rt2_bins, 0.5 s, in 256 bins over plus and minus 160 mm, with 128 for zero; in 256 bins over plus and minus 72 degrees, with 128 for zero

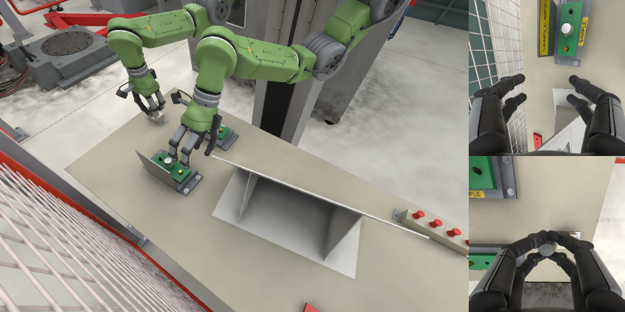R 437 -185 107, 0 -1 -100, 26 -97 1, 0, tips 19 -5 145, 18 7 145, -18 6 145, -18 -6 145. L 481 120 187, 43 3 -90, -88 -21 -43, 70, tips 18 43 146, 18 -43 146, -18 -43 146, -18 43 146. Base. Camera 633 427 643, -41 -41 -82, -72 69 1

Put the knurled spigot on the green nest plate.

0 75 186 133 129 128 171 255 128 128 128 128 128 128 128 128 128 128 128 128 128 128 128 128 128 128 114 128 128 128 128 128 128 128 128 128 128 128 128 128 128 128
